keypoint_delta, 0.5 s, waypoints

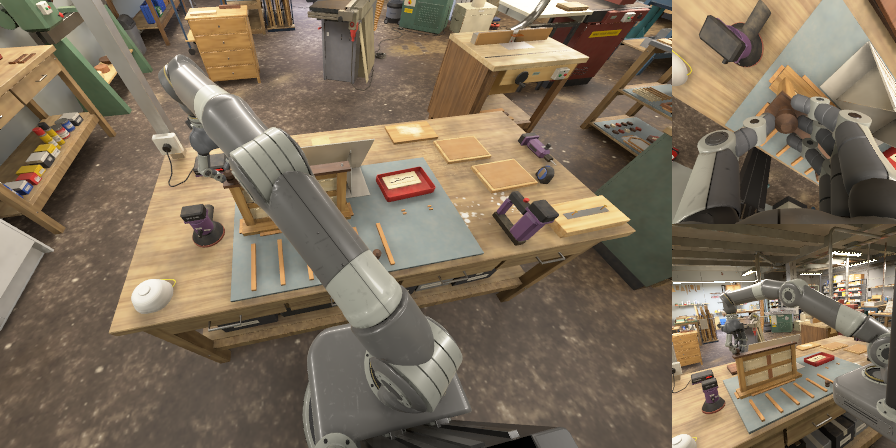R -348 548 614, 0 100 0, 64 0 77, 27, tips 0 -23 175, 30 17 177, 0 27 179, -30 15 177. Base. Head -11 53. Camera 847, 0 80 60, 100 0 0

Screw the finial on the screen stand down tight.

R498501503499500542502500459t500506498i500501500m500492498r500501500 B500500500
